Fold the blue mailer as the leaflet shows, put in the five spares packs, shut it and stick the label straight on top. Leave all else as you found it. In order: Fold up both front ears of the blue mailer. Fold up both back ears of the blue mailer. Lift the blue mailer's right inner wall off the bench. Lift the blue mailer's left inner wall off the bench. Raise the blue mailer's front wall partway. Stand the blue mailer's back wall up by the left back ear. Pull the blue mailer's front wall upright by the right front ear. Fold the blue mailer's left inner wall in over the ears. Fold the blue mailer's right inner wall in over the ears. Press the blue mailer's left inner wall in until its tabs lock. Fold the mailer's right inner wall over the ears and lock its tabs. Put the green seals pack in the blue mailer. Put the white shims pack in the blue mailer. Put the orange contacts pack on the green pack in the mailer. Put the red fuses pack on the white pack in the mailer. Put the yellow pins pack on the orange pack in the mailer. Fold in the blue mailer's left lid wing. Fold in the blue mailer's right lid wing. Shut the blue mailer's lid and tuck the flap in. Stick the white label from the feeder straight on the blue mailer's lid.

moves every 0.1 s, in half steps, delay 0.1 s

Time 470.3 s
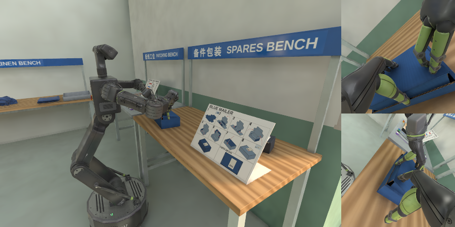C518 R487609562498600505463494593096t515488623i525604625m506606625r490540566l479539559e474565468 L477612597508600504410509458090t515502626i521399626m504396625r488398622l473405607e417556654

Ri500499500 Ll499497499
Ri498502499 Lt500499500l499498499
Ri498504499 Lt500501500
Li500499499
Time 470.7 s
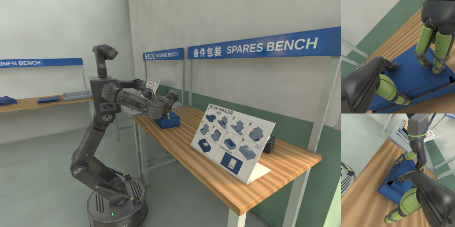C518 R487609562498600505462495593096t515488623i524602626m506606625r490540566l479539559e474565468 L477612597507600504410508458089t515504625i521402627m504398625r488398622l473403606e417556654

Lt500501500
Li500498499
Lt500501500
Lt500502500i500496499r500499500l500495498
hold
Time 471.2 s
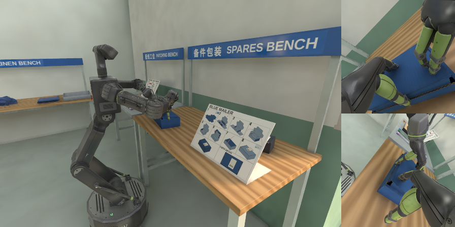C518 R487609562498600505462495592096t515488623i524606624m506606625r490540566l479539559e474565468 L477612597507600504410508458091t515506625i521402627m504398625r488398622l472403606e417556654

Lt500502500
Lt500502499i500497499m500499500
hold
Lm499500501
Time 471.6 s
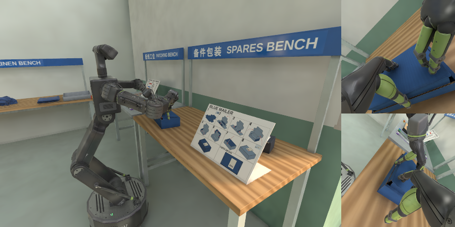C518 R487609562498600505462495593096t515488623i524606624m506606625r490540566l479539559e474565468 L477612597507600504410508458096t515509624i521398626m504397625r488397622l472398604e417556654

Li500498499
hold
Li500497499
hold
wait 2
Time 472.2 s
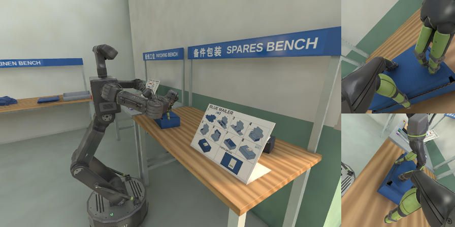C518 R487609562498600505462495593096t515488623i524606624m506606625r490540566l479539559e474565468 L477612597507600504410508458096t515509624i521398625m504397625r488397622l472398604e417556654

L492498499t500503500i500497499m500498500r500497500l500498499
L486494497i500496499m500496500r500496500l500497498
R498506502 L482476496
R498514502 L482454500
R498522500 L477444514500502496500t500501500e484466523
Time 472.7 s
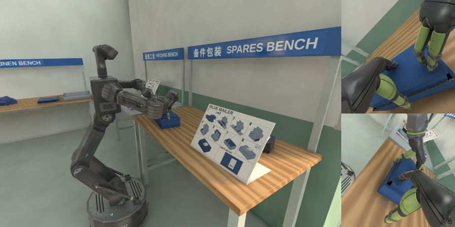C518 R487610562498600505462495593096t515488623i524606624m506606625r490540566l479539559e474566468 L474609596507600503410507458096t515511623i521394624m504393626r488393622l473398603e417554655

R496524500 L469444530503504492500
R496524500 L457452555505510486500
R496520500 L448462574508514481500
R496516502 L443468583508514479500e393488577
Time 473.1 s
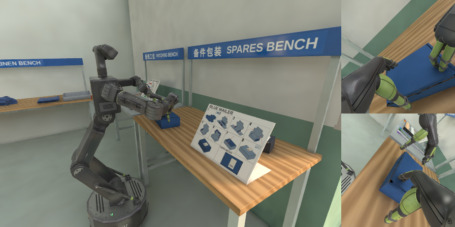C518 R487615561498600505462494592096t515488623i524606624m506607625r490540566l479539559e473568468 L467598605515599506408516463096t515512623i521394624m504393626r488393622l473398603e405549667

R496514502 L445470582508514479500e382488568
R498508500 L452472572508514481500e381490558
L459478557505512484500
L475486532503506490500
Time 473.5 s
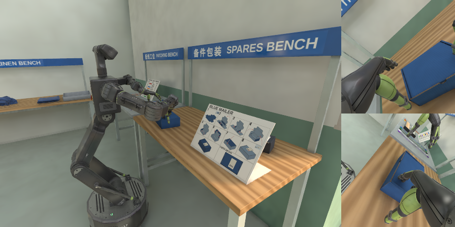C518 R486617562498600506462494592096t515488623i524606624m506606625r490540566l479539559e473568468 L457592621531595509409532474096t515512623i521394624m504393626r488393622l473398603e380547679

Rm500500501
hold
hold
hold
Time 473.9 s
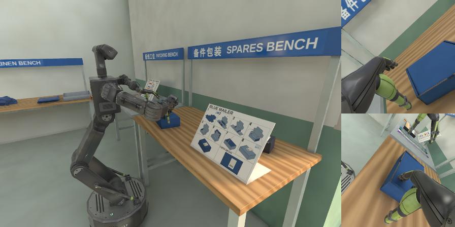C518 R487617562498600506462494592096t515488623i524606624m507606625r490540566l479539559e473569468 L456591624533594509409535476096t515512623i521394624m504393626r488393622l473398603e377547680

hold
L498498502
hold
L500498502
hold
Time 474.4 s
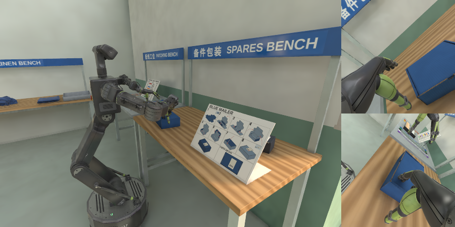C518 R486617562498600506462494592096t515488623i524606624m507606625r490540566l479539559e473569468 L456591624533594509409534476096t515512623i521394624m504393626r488393622l473398603e377547680

hold
hold
hold
Rm499501500
hold
hold
hold
hold
hold
hold
hold
hold
Rm500500501
hold
hold
hold
hold
hold
Rm499501500
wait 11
Rm499501499
hold
hold
hold
Rm500500501
hold
hold
hold
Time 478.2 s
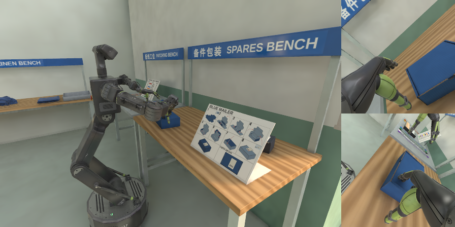C518 R486617562498600506462494592096t515488623i524606624m506606626r490540566l479539559e473569468 L456591624533594509409534475096t515512623i521394624m504393626r488393622l473398603e377547680

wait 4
Rm499500501
hold
hold
hold
Rm500500501
hold
hold
hold
R496464500 L488496519500510500500t500493502i500508502m500506500r500506500l499506503
R496428500m499500500e510466501 L481492537500520500500t500487501i500516501m500512499r500512500l500511505
R496412500m500500499 L474490546500522500500t500487501m500511500r500511500l500511505
